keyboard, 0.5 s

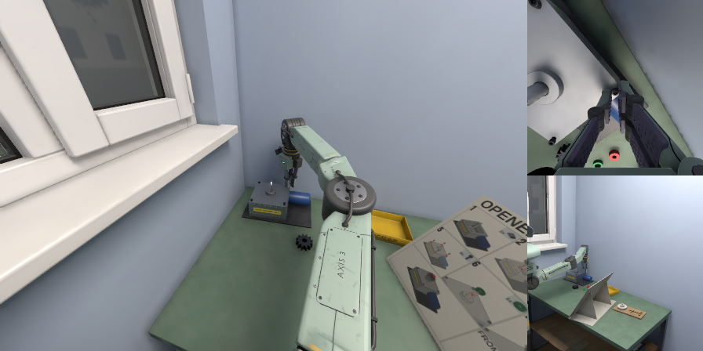R 111 432 658, 2 100 6, 79 -5 61, 9. Base. Camera 535, 0 51 86, 100 0 0

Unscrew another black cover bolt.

> d3 w7 k1 q59 l4 x1
